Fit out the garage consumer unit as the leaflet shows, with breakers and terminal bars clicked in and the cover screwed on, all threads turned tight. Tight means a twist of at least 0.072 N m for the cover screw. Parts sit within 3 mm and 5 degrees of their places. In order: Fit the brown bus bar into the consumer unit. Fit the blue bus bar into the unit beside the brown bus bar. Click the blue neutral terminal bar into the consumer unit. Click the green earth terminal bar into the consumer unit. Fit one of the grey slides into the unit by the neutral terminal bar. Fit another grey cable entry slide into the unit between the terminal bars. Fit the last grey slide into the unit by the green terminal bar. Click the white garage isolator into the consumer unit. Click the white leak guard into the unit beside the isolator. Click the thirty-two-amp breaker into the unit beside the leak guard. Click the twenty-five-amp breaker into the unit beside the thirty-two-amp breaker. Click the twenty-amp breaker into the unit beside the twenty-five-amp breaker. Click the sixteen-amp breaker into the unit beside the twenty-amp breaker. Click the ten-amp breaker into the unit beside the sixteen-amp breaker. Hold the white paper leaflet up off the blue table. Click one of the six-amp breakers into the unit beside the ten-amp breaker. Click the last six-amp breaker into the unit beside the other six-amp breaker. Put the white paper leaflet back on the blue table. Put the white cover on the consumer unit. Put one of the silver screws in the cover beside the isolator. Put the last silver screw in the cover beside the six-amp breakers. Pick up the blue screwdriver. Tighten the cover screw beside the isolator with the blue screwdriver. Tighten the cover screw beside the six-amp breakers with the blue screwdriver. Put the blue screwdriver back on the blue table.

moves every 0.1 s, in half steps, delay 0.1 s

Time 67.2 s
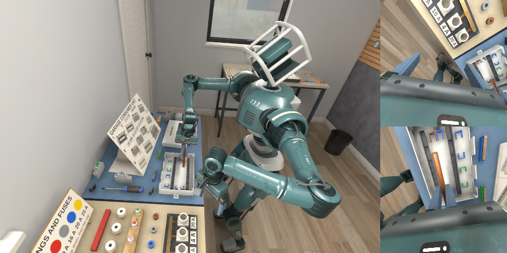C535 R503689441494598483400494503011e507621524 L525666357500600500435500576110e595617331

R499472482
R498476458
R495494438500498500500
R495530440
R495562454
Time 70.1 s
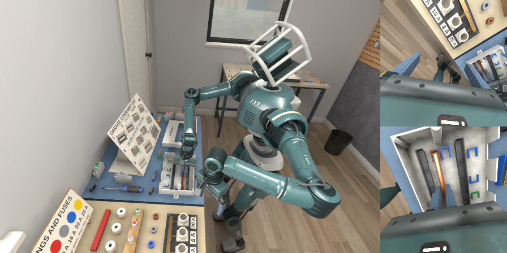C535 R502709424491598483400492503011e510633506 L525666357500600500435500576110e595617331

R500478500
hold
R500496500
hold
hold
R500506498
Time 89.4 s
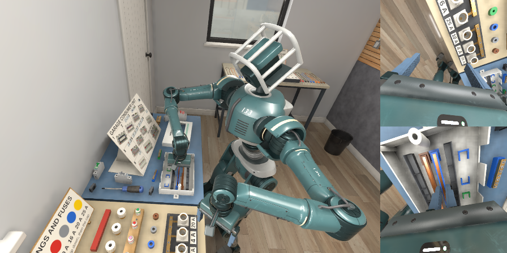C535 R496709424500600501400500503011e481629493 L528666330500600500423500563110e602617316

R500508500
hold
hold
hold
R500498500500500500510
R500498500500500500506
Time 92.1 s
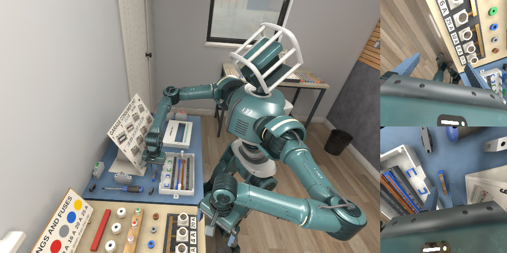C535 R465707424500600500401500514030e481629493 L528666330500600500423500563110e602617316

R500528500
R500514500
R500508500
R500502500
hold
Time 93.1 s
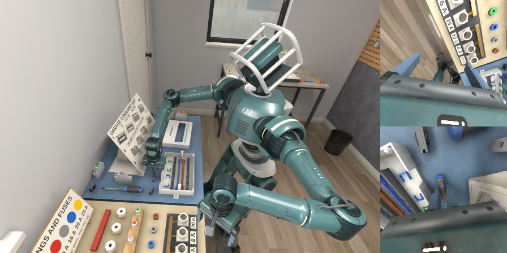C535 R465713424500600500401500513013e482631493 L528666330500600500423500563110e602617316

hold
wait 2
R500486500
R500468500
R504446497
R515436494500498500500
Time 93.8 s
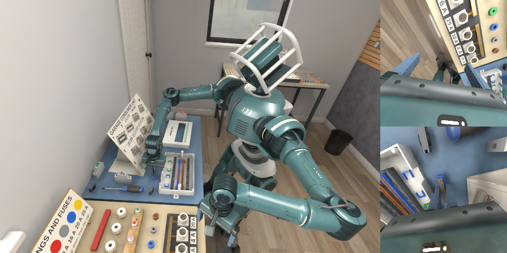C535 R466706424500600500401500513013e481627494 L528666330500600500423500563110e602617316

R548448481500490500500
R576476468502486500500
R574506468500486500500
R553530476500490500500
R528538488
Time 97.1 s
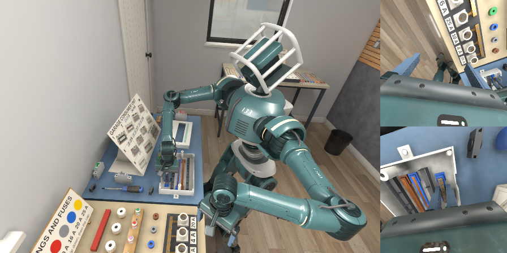C535 R482711417500600500400500502013e482631488 L529666330500600500423500563110e602617316

R500518500
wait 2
R500510500
R500504500
R500498500
R500494500
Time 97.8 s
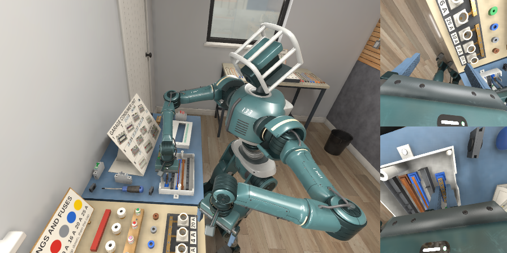C535 R482711417500600500400500502013e482631488 L528666330500600500423500563110e602617316

hold
hold
R500500500
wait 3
R500500500500500500510
R500500500500500500507
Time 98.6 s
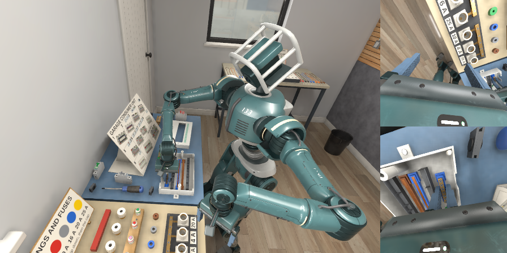C535 R482711417500600500400500502013e482631488 L528666330500600500423500563110e602617316

hold
hold
R500494502
R502478502
R499458506
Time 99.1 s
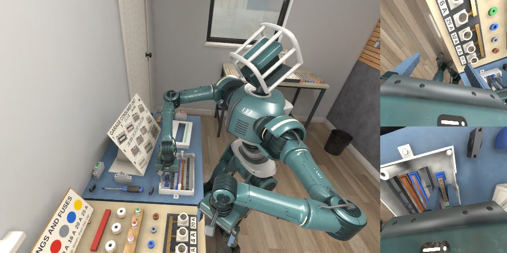C535 R482708417500600500400500502020e482629488 L528666330500600500423500563110e602617316

R495442517
R488438538500500500510
R478450570
R472464595
R468480606
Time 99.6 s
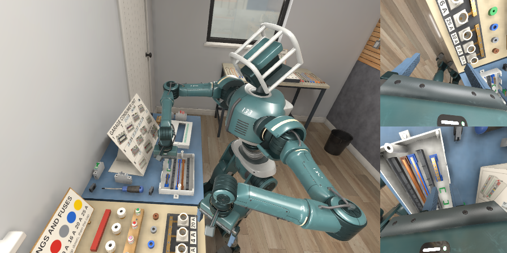C535 R477695435500600500400500502030e480621505 L528666330500600500423500563110e602617316

R464494611
R464504609
R469512600e523494585
R475524587
R479530564
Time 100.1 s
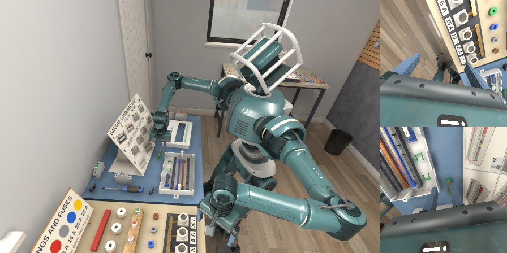C535 R468698462500600500400500502030e485620530 L528666330500600500423500563110e602617316

R488532538
R493526517
R499512504
R500504500
hold
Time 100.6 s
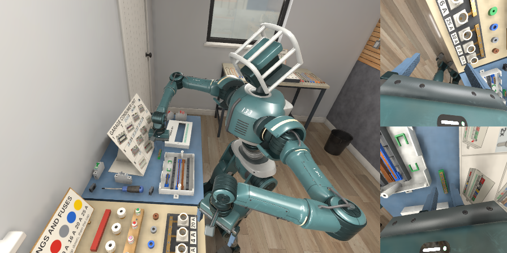C535 R467702465500600500400500502030e487622533 L528666330500600500423500563110e602617316

R500500500
R500506500
R500524500
R500538500
R500540500
R500536500
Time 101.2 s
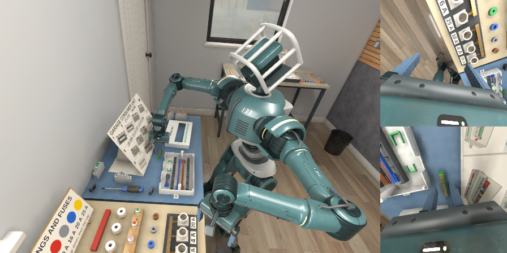C535 R467709465500600501400500502030e487625532 L528666330500600500423500563110e602617316

R498524500
R500512500
R500504500
hold
R500500500500500500470
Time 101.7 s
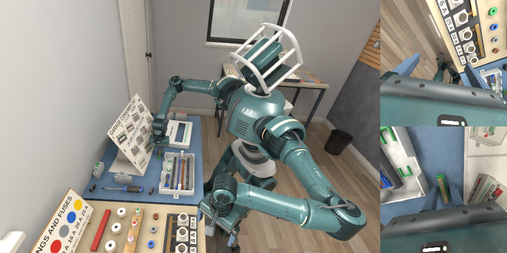C535 R467713465500600500400500502030e486627531 L528666330500600500423500563110e602617316

hold
hold
hold
hold
hold
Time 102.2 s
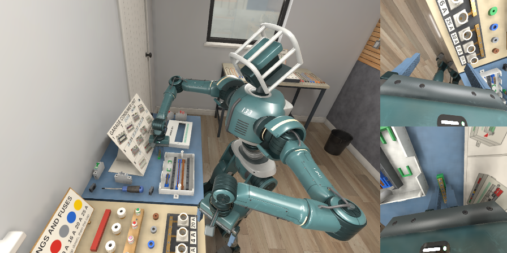C535 R467713465500600500400500502013e486627531 L528666330500600500423500563110e602617316

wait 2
R500484500
R502466500
R505446495
R512430488
R527424465e492462485
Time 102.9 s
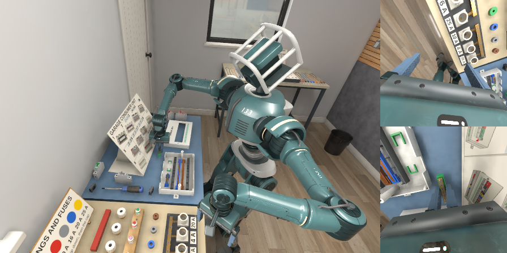C535 R468701464500600500400500502013e487622533 L528666330500600500423500563110e602617316

R542436441
R553472425
R556510419
R545544436500500500500
R526560462
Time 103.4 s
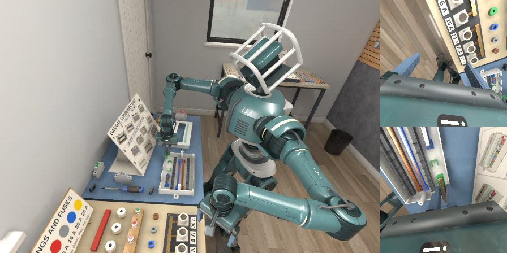C535 R481698446500600501400500502013e482621518 L528666330500600500423500563110e602617316

R513554482
R503538493
R500520498
R500506500
hold
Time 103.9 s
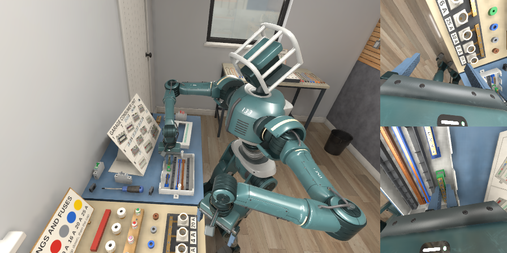C535 R483707443500600501400500502013e482626514 L528666330500600500423500563110e602617316

hold
R500508500
R500514500
R500514500
R500510500
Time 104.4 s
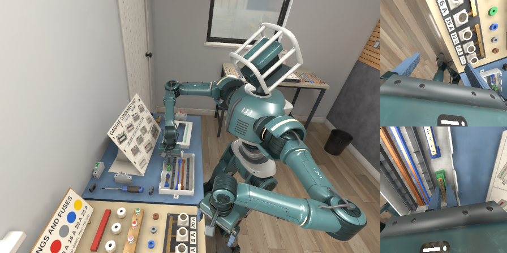C535 R483709443500600501400500502013e482628514 L528666330500600500423500563110e602617316

R500510500
R500512500
R500508500
hold
hold
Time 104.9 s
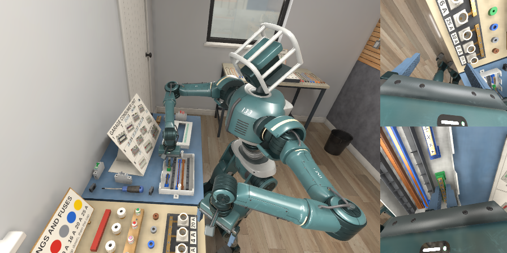C535 R483711443500600501400500502013e482629513 L528666330500600500423500563110e602617316

R500506500
R500514500
R500514500
R500518500
hold
hold
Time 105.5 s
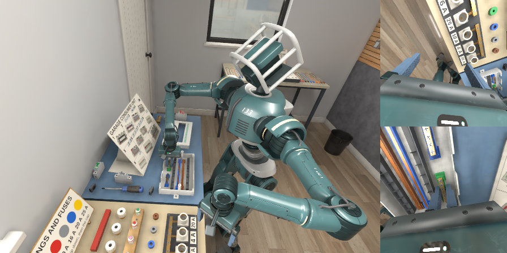C535 R483712443500600500400500502013e482629513 L529666330500600500423500563110e602617316

R500510500
R500504500
R500498500
R500496500
R500494500e498488502
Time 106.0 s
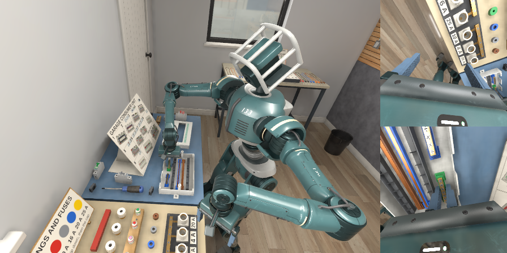C535 R483712443500600501400500502013e482629513 L528666330500600500423500563110e602617316

hold
hold
hold
R500500500
hold
hold
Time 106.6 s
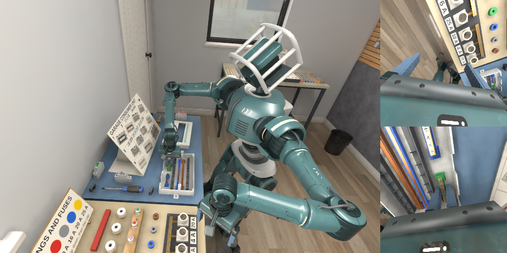C535 R483712443500600500400500502013e482628513 L528666330500600500423500563110e602618316

hold
R500500500500500500510
R500500500500500500507
hold
hold
R500494502
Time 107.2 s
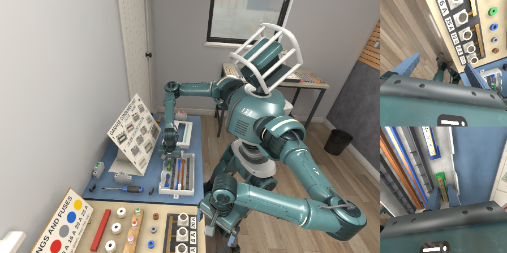C535 R483712443500600500400500502020e482628513 L528666330500600500423500563110e602618316

R500476500
R500456502
R501436506500502500500
R501420518500506500513
R502408540500512500500
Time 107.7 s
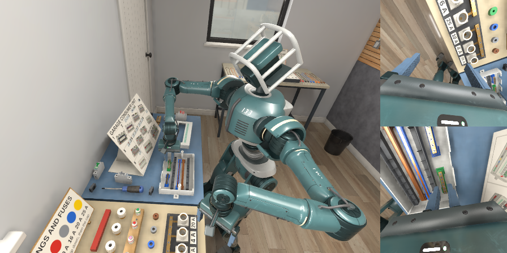C535 R483698445500600500400500505023e482621517 L528666330500600500423500563110e602618316

R500414567500518500500
R498432589500526500500
R494450604500532500500e548474604
R489470611500534500500e559486604
R485484616502536498500e566500599
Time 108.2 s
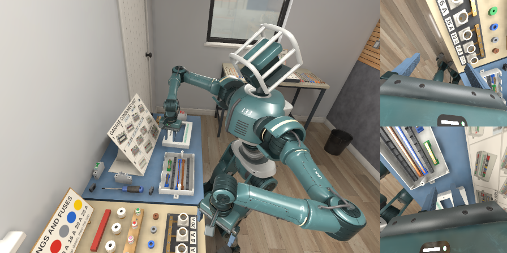C535 R481680473499600500406499533033e493613544 L528666330500600500423500563110e602618316

R482494618502536498500e573510592
R479500616500536500500e580512585
R475500615500538500500
R469500614502538500500
R465500613502536500500
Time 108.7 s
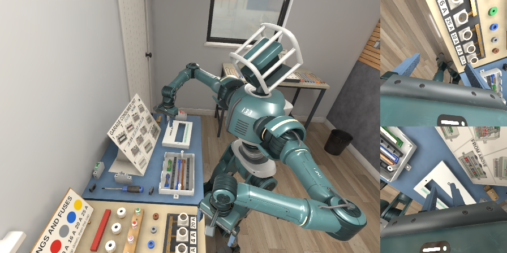C535 R475679502500600500421500561033e514617566 L528666330500600500423500563110e602617316

R463500613500538500500
R458498612500538500500
R456498608502536500500
R451500605502536500500
R447502603500536502500
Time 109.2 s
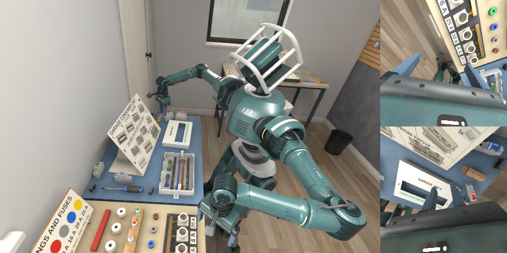C535 R463679532500600500447500585033e526619572 L528666330500600500423500563110e602618316

R443502602500536502500
R440506598500536500500
R436512595500536500500
R433526591500534500500
R434544585500532502500e445496468 Le500500502
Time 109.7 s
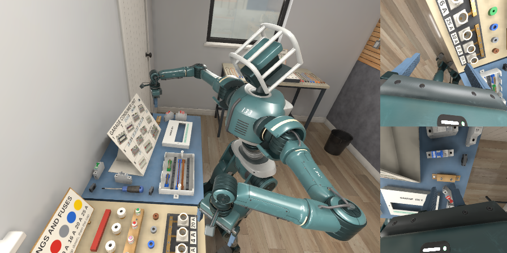C535 R444684562501600499482501598033e520619569 L528666330500600500423500563110e602617316

R442560570502528502500
R459568547502520502500
R474570526502512502500
R485556510
R494534501500500500500
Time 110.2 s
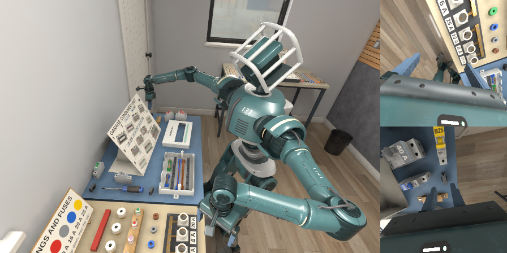C535 R436699572500600501496499600033e508622561 L528666330500600500423500563110e602617316

R498516500
hold
hold
R500516500
R498534500502500500500
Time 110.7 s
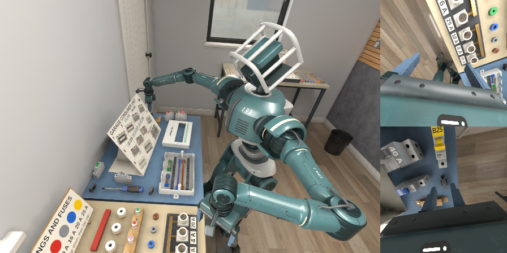C535 R436703572500600501495499600033e507624560 L528666330500600500423500563110e602617316

R498540500
R500536500
R500524500
R500514500
R500506500
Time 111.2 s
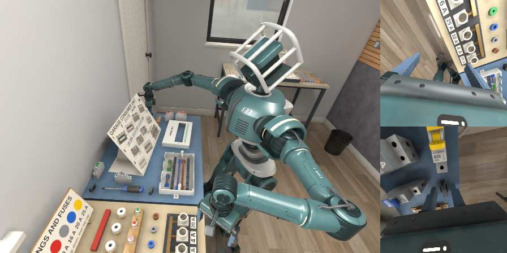C535 R436710572500600501495499600033e504627557 L528666330500600500423500563110e602617316

hold
hold
R500500500500500500467
hold
hold
hold
